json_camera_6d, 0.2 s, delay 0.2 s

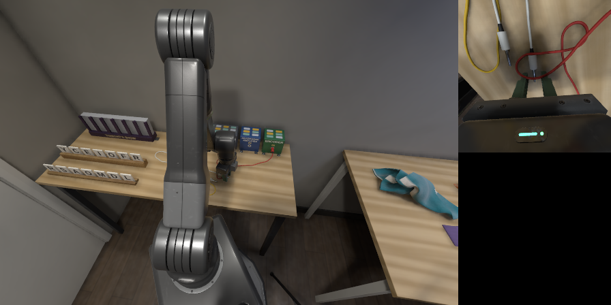R -10 108 846, 0 66 75, 41 -68 61, 25. Camera 721, 0 -66 -75
{"arm": {"position": [-0.010, 0.108, 0.846], "rotation": [-0.912, -0.304, 0.274, 0.410, -0.683, 0.605], "gripper": 0.025}}

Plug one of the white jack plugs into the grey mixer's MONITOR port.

{"arm": {"position": [-0.035, 0.100, 0.855], "rotation": [-0.912, -0.305, 0.274, 0.410, -0.684, 0.603], "gripper": 0.025}}
